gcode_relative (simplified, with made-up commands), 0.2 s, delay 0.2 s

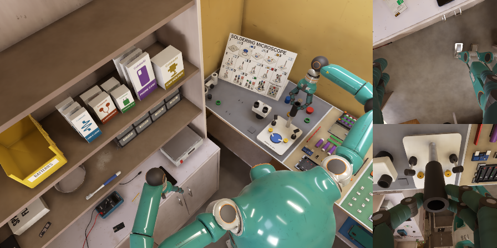R 439 -351 221, -18 34 -92, -91 -42 2, 25, tips 0 -21 145, 12 21 146, -12 19 146. L 223 421 204, 0 0 -100, 0 -100 0, 126, tips 0 75 145, 12 -74 147, -12 -74 147. Base. Camera -186 354 1350, 54 -10 -84, -32 -94 -9

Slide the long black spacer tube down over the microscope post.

T1 G91 G1 X-0.2 Y0.6 Z-25.2 A0.0 B0.0 C0.0 S10.2
